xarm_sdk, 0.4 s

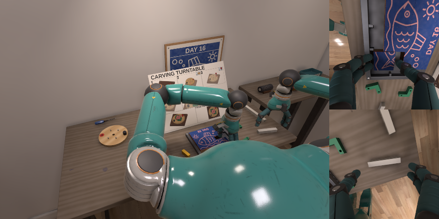R 438 -333 884, 0 0 -100, -6 -100 0, 108, tips 0 -63 146, 12 62 147, -12 62 147. L 379 -94 856, 9 2 -100, 96 28 9, 51, tips 0 35 146, 12 -34 146, -12 -33 147. Base. Camera -184 195 1471, 80 -3 -59, -7 -100 -4
right.set_servo_cartesian([437.6, -332.7, 884.0, -180.0, 0.1, -3.3])
right.set_gripper_position(728)
right.move_thumb(0.0, -63.3, 145.9)
right.move_index(11.5, 61.8, 146.8)
right.move_middle(-11.5, 61.7, 146.8)
left.set_servo_cartesian([378.5, -93.6, 856.1, 175.0, 0.5, 106.0])
left.set_gripper_position(347)
left.move_thumb(0.0, 35.1, 145.6)
left.move_index(11.5, -33.5, 146.1)
left.move_middle(-11.5, -33.3, 146.6)
base.move(0.0, 0.0, 0.0)

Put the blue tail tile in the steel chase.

right.set_servo_cartesian([437.4, -332.7, 884.1, -179.9, 0.1, -3.3])
right.set_gripper_position(731)
right.move_thumb(0.0, -63.5, 145.9)
right.move_index(11.5, 62.1, 146.7)
right.move_middle(-11.5, 62.1, 146.7)
left.set_servo_cartesian([387.4, -90.0, 860.5, 165.5, 0.5, 106.3])
left.set_gripper_position(358)
left.move_thumb(0.0, 35.1, 145.7)
left.move_index(11.5, -34.3, 146.4)
left.move_middle(-11.5, -35.4, 146.8)
